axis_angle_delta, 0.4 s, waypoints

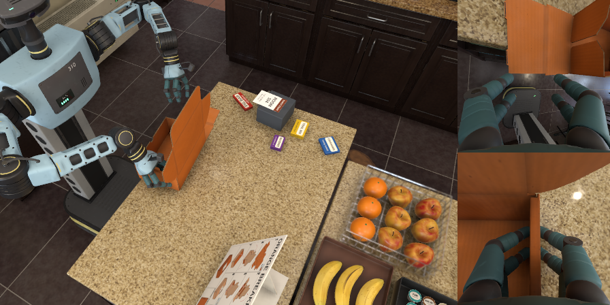R 565 -103 899, 57 4 -82, 13 -99 4, 3, tips 19 -10 129, 19 10 130, -19 9 128, -19 -11 127. L 396 249 922, 34 -38 -86, 10 -90 43, 61, tips 18 38 131, 19 -39 131, -19 -38 131, -19 38 131. Base. Camera 1046 -545 1883, -28 53 -80, 89 46 -1

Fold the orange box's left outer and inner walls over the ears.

right position: 0.1 0.0 -0.7; rotation: 0.00 -1.00 -0.04 2.0; gripper: 0.0; thumb: 0.0 1.5 -0.7; index: 0.0 -2.5 -1.3; middle: 0.0 -1.4 -0.7; ring: 0.0 1.1 -0.5
left position: -1.7 2.3 -9.7; rotation: -0.77 -0.55 0.33 18.0; gripper: 6.2; thumb: 0.0 0.0 0.0; index: 0.0 -0.1 0.0; middle: 0.0 0.0 0.0; ring: 0.0 0.0 0.0
base: 0.0 0.0 0.0
